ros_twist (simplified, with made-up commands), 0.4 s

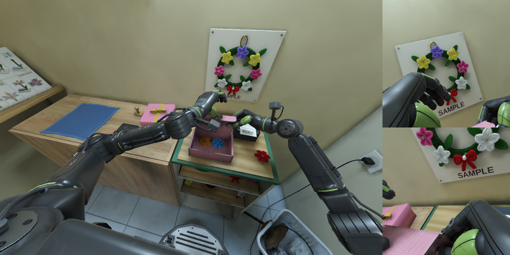R 556 -54 948, -10 86 -50, 99 10 -1, 1, tips 14 32 124, 20 48 125, 3 49 124, -12 50 120, -28 49 110. L 531 -7 1039, 57 -53 -63, -72 5 -69, 50, tips 16 -12 125, 21 -77 125, 4 -77 125, -13 -77 122, -28 -79 109. Base. Camera 101 18 1345, 69 16 -71, 22 -97 0

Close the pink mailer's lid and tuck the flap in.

right_twist: {linear: {x: 0.000, y: 0.000, z: 0.000}, angular: {x: 0.00, y: 0.00, z: 0.00}}
right_gripper: {position: 0.000}
right_thumb: {thumb_x: 0.000, thumb_y: 0.000, thumb_z: 0.000}
right_index: {index_x: 0.000, index_y: 0.000, index_z: 0.000}
right_middle: {middle_x: 0.000, middle_y: 0.000, middle_z: 0.000}
right_ring: {ring_x: 0.000, ring_y: 0.000, ring_z: 0.000}
right_little: {little_x: 0.000, little_y: 0.000, little_z: 0.000}
left_twist: {linear: {x: -0.001, y: -0.001, z: -0.020}, angular: {x: 0.01, y: 0.33, z: 0.07}}
left_gripper: {position: 0.053}
left_thumb: {thumb_x: -0.003, thumb_y: -0.008, thumb_z: -0.002}
left_index: {index_x: 0.000, index_y: 0.000, index_z: 0.000}
left_middle: {middle_x: 0.000, middle_y: 0.000, middle_z: 0.000}
left_ring: {ring_x: 0.000, ring_y: 0.000, ring_z: 0.000}
left_little: {little_x: 0.000, little_y: 0.000, little_z: 0.000}
cmd_vel: {linear: {x: 0.000, y: 0.000}, angular: {z: 0.000}}
